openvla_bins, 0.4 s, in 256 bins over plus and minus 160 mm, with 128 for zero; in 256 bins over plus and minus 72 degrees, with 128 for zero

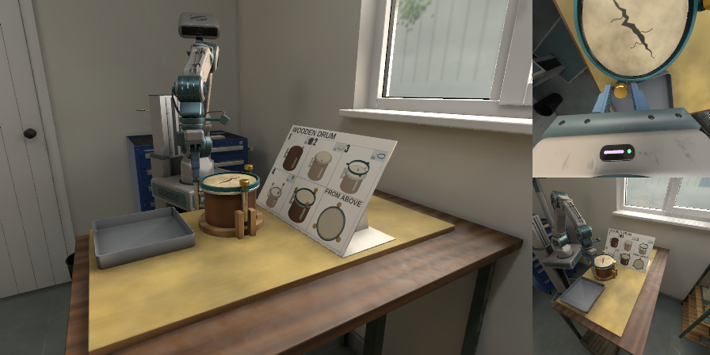R -200 -17 866, 0 96 26, 28 25 -92, 34. Base. Camera 1252, 0 -96 -27

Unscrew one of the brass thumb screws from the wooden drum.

128 128 127 127 155 135 31 128 128 128
